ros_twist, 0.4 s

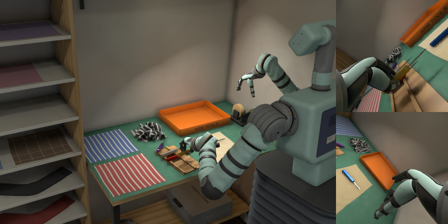R 504 -167 289, 0 0 -100, 100 0 0, 81, tips 13 -10 103, 18 89 104, 3 90 105. L 515 184 63, 35 0 -94, -94 0 -35, 11, tips 13 -29 104, 17 -52 105, 3 -53 105. Base. Camera -649 1158 1013, 72 -53 -44, -59 -81 2

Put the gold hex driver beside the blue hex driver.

right_twist: {linear: {x: 0.000, y: -0.001, z: 0.000}, angular: {x: 0.00, y: 0.00, z: 0.00}}
right_gripper: {position: 0.081}
right_thumb: {thumb_x: 0.000, thumb_y: 0.000, thumb_z: 0.000}
right_index: {index_x: 0.000, index_y: 0.000, index_z: 0.000}
right_middle: {middle_x: 0.000, middle_y: 0.000, middle_z: 0.000}
left_twist: {linear: {x: 0.034, y: -0.153, z: 0.002}, angular: {x: 0.01, y: -0.08, z: -0.10}}
left_gripper: {position: 0.000}
left_thumb: {thumb_x: 0.000, thumb_y: 0.000, thumb_z: 0.000}
left_index: {index_x: 0.000, index_y: 0.000, index_z: 0.000}
left_middle: {middle_x: 0.000, middle_y: 0.000, middle_z: 0.000}
cmd_vel: {linear: {x: 0.000, y: 0.000}, angular: {z: 0.000}}
